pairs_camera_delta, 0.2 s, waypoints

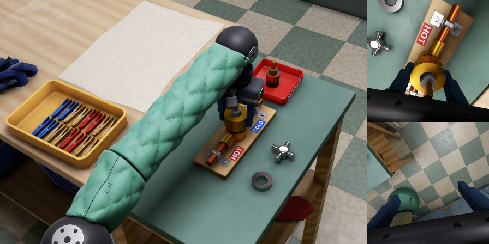R 578 -388 1181, 8 68 73, 80 -48 36, 110. L 123 -10 1180, 8 68 73, -92 -24 32, 54. Base. Camera 943, -8 -68 -73

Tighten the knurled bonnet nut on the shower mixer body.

R: position x=+0 y=+0 z=+0 rotation rx=+0.1 ry=+0.0 rz=+0.0 | L: position x=+0 y=+0 z=-1 rotation rx=+0.1 ry=+1.4 rz=+1.4 grip=-10 | base forward=+0 left=+0 turn_left=+0.0
